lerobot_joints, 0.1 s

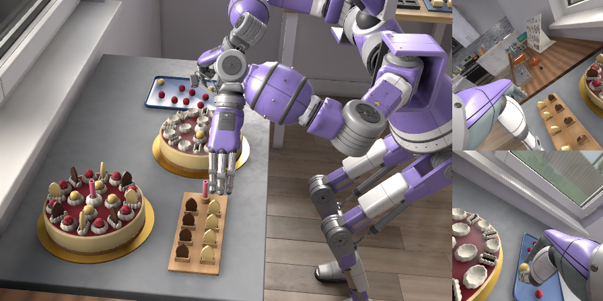R joints 131 26 -93 111 -119 100 -74, 536 -53 903, -1 0 -100, 91 -41 0, 9, tips 15 28 125, 16 60 126, 7 44 70, -10 41 62. L joints 126 59 -73 86 50 -115 92, 561 442 983, -1 0 -100, -18 -98 0, 96, tips 15 12 123, 21 -106 124, 4 -106 125, -13 -107 122. Torso joints 307. Base. Camera 678 1414 1756, -11 -80 -59, -99 10 4
{"right_j1.pos": 131.2, "right_j2.pos": 26.5, "right_j3.pos": -93.0, "right_j4.pos": 110.8, "right_j5.pos": -119.2, "right_j6.pos": 99.5, "right_j7.pos": -73.9, "right_grip.pos": 9, "right_thumb_x.pos": 15.5, "right_thumb_y.pos": 28.1, "right_thumb_z.pos": 125.0, "right_index_x.pos": 15.7, "right_index_y.pos": 59.6, "right_index_z.pos": 126.2, "right_middle_x.pos": 6.7, "right_middle_y.pos": 43.8, "right_middle_z.pos": 69.9, "right_ring_x.pos": -10.2, "right_ring_y.pos": 41.1, "right_ring_z.pos": 61.9, "left_j1.pos": 125.7, "left_j2.pos": 58.5, "left_j3.pos": -72.7, "left_j4.pos": 86.4, "left_j5.pos": 50.2, "left_j6.pos": -115.4, "left_j7.pos": 91.9, "left_grip.pos": 100, "left_thumb_x.pos": 15.1, "left_thumb_y.pos": 12.0, "left_thumb_z.pos": 123.1, "left_index_x.pos": 21.1, "left_index_y.pos": -105.7, "left_index_z.pos": 124.2, "left_middle_x.pos": 4.0, "left_middle_y.pos": -106.2, "left_middle_z.pos": 125.3, "left_ring_x.pos": -12.5, "left_ring_y.pos": -106.9, "left_ring_z.pos": 121.5, "t1.pos": 306.5, "forward.pos": 0.0, "left.pos": 0.0, "turn_left.pos": 0.0}

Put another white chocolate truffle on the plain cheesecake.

{"right_j1.pos": 131.4, "right_j2.pos": 17.6, "right_j3.pos": -92.1, "right_j4.pos": 102.6, "right_j5.pos": -118.8, "right_j6.pos": 98.9, "right_j7.pos": -75.2, "right_grip.pos": 0, "right_thumb_x.pos": 16.5, "right_thumb_y.pos": 34.2, "right_thumb_z.pos": 123.9, "right_index_x.pos": 16.5, "right_index_y.pos": 54.1, "right_index_z.pos": 124.9, "right_middle_x.pos": 6.7, "right_middle_y.pos": 43.7, "right_middle_z.pos": 69.7, "right_ring_x.pos": -10.2, "right_ring_y.pos": 41.1, "right_ring_z.pos": 62.2, "left_j1.pos": 125.7, "left_j2.pos": 58.5, "left_j3.pos": -72.7, "left_j4.pos": 86.3, "left_j5.pos": 50.3, "left_j6.pos": -115.3, "left_j7.pos": 91.8, "left_grip.pos": 100, "left_thumb_x.pos": 15.1, "left_thumb_y.pos": 12.0, "left_thumb_z.pos": 123.1, "left_index_x.pos": 21.1, "left_index_y.pos": -105.7, "left_index_z.pos": 124.2, "left_middle_x.pos": 4.0, "left_middle_y.pos": -106.2, "left_middle_z.pos": 125.3, "left_ring_x.pos": -12.5, "left_ring_y.pos": -106.9, "left_ring_z.pos": 121.5, "t1.pos": 306.5, "forward.pos": 0.0, "left.pos": 0.0, "turn_left.pos": 0.0}
